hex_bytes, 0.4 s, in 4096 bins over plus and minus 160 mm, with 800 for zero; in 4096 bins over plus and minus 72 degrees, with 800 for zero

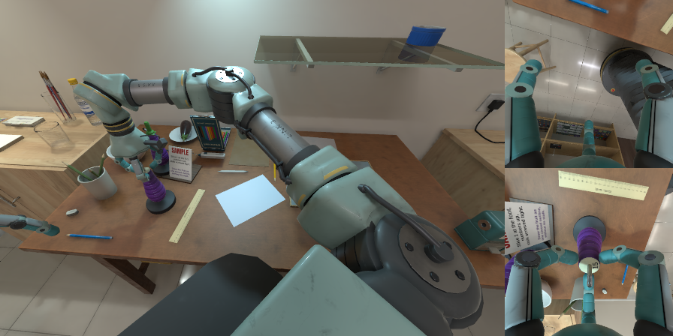R -318 398 401, 0 100 1, -57 1 -82, 34, tips 0 -25 132, 22 12 132, -21 12 132. L -449 336 126, 0 100 0, 75 0 66, 142, tips 0 82 147, 71 -41 147, -71 -41 147. Base. Head -41 43. Camera 547, 0 69 73, 100 0 0

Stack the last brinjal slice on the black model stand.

8217E76D3800800800C2480080080C7F2806801800800800800800800800800800000800800800800800800800800800800800800800800
